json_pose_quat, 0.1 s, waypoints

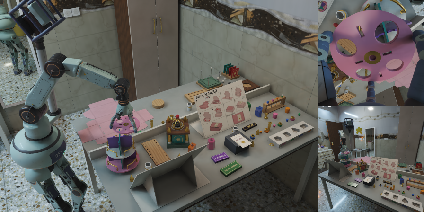R 526 124 291, -2 0 -100, -91 42 1, 142, tips 0 -81 146, 75 44 143, -75 44 143. Base. Camera 1193 -986 1271, -32 77 -56, 93 36 -4
{"arm": {"position": [0.526, 0.124, 0.291], "rotation": [0.008, 0.540, -0.842, -0.003], "gripper": 0.142, "thumb": [0.000, -0.081, 0.146], "index": [0.075, 0.044, 0.143], "middle": [-0.075, 0.044, 0.143]}, "base": [0.000, 0.000, 0.000]}

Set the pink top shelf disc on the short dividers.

{"arm": {"position": [0.515, 0.115, 0.281], "rotation": [0.010, 0.534, -0.845, -0.003], "gripper": 0.139, "thumb": [0.002, -0.066, 0.150], "index": [0.055, 0.030, 0.150], "middle": [-0.060, 0.034, 0.149]}}
